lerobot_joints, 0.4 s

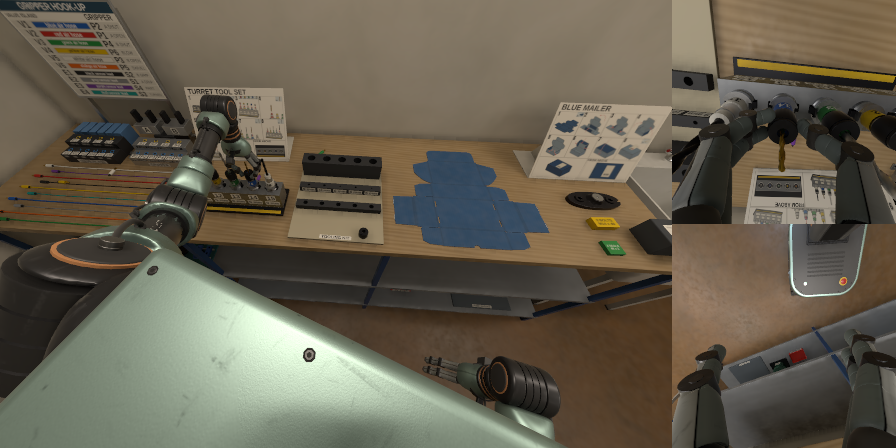R joints -36 10 135 8 -98 -83, 225 -258 47, 1 0 -100, 1 100 0, 126, tips 0 -75 146, 12 74 147, -12 74 147. L joints 35 41 62 33 -102 -86, 525 563 166, 0 0 -100, -39 92 0, 26, tips 0 22 145, 12 -17 145, -12 -24 147. Torso joints 869. Base. Head 24 57. Camera 114 29 738, 50 23 -84, 41 -91 0
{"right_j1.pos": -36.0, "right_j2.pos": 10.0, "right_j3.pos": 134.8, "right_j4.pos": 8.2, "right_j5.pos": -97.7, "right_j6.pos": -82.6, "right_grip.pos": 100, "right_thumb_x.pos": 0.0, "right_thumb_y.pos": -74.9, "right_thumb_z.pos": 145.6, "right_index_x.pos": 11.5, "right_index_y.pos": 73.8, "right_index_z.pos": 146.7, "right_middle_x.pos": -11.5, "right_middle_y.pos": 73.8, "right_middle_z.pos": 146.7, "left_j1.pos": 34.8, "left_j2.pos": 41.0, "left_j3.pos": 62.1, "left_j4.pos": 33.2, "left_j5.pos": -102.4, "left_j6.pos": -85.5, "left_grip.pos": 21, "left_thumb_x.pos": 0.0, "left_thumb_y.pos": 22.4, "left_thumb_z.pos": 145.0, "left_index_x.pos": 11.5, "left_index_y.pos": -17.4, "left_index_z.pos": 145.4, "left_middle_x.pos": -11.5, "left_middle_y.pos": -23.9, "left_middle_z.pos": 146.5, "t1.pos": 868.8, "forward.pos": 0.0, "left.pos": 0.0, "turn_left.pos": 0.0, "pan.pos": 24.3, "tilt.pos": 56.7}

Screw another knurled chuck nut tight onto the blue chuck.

{"right_j1.pos": -36.0, "right_j2.pos": 10.1, "right_j3.pos": 134.9, "right_j4.pos": 8.2, "right_j5.pos": -97.7, "right_j6.pos": -82.5, "right_grip.pos": 100, "right_thumb_x.pos": 0.0, "right_thumb_y.pos": -74.9, "right_thumb_z.pos": 145.6, "right_index_x.pos": 11.5, "right_index_y.pos": 73.6, "right_index_z.pos": 146.8, "right_middle_x.pos": -11.5, "right_middle_y.pos": 73.6, "right_middle_z.pos": 146.8, "left_j1.pos": 34.9, "left_j2.pos": 40.8, "left_j3.pos": 61.9, "left_j4.pos": 33.1, "left_j5.pos": -102.1, "left_j6.pos": -86.2, "left_grip.pos": 32, "left_thumb_x.pos": 0.0, "left_thumb_y.pos": 30.7, "left_thumb_z.pos": 145.3, "left_index_x.pos": 11.5, "left_index_y.pos": -28.4, "left_index_z.pos": 145.6, "left_middle_x.pos": -11.5, "left_middle_y.pos": -31.1, "left_middle_z.pos": 146.6, "t1.pos": 868.7, "forward.pos": 0.0, "left.pos": 0.1, "turn_left.pos": 0.0, "pan.pos": 24.2, "tilt.pos": 56.7}
